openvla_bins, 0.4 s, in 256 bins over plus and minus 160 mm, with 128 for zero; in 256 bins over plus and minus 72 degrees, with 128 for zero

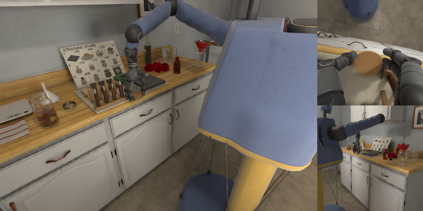R -133 -66 1052, 8 89 45, -65 39 -65, 71, tips 0 -48 176, 15 45 178, -15 47 178. Base. Camera 1426, -2 -85 -52

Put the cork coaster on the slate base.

137 90 132 126 129 126 89 128 131 128 128 125 128 128 123 128 128 128 128
